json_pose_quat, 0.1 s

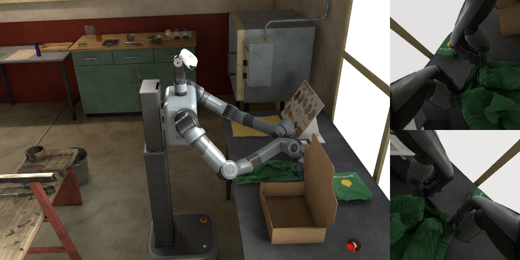R 685 -181 35, -4 0 -100, 99 16 -4, 0, tips 16 33 123, 24 49 124, 6 48 125, -13 48 121. L 693 -67 35, -3 2 -100, -86 51 4, 0, tips 16 -37 123, 24 -50 124, 6 -48 125, -13 -48 121. Base. Camera 128 -1768 1210, -1 88 -48, 100 -2 -4
{"right": {"position": [0.685, -0.181, 0.035], "rotation": [0.016, -0.649, -0.761, 0.014], "gripper": 0.000, "thumb": [0.016, 0.033, 0.123], "index": [0.024, 0.049, 0.124], "middle": [0.006, 0.048, 0.125], "ring": [-0.013, 0.048, 0.121]}, "left": {"position": [0.693, -0.067, 0.035], "rotation": [0.009, 0.494, -0.869, -0.017], "gripper": 0.000, "thumb": [0.016, -0.037, 0.123], "index": [0.024, -0.050, 0.124], "middle": [0.006, -0.048, 0.125], "ring": [-0.013, -0.048, 0.121]}, "base": [0.000, 0.000, 0.000]}

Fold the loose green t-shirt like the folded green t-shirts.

{"right": {"position": [0.679, -0.181, 0.046], "rotation": [0.012, -0.649, -0.761, 0.006], "thumb": [0.021, 0.068, 0.107], "index": [0.022, 0.031, 0.115], "middle": [0.006, 0.037, 0.119]}, "left": {"position": [0.688, -0.066, 0.046], "rotation": [0.006, 0.494, -0.870, -0.008], "thumb": [0.022, -0.068, 0.108], "index": [0.023, -0.033, 0.115], "middle": [0.006, -0.037, 0.119], "ring": [-0.012, -0.048, 0.121]}}
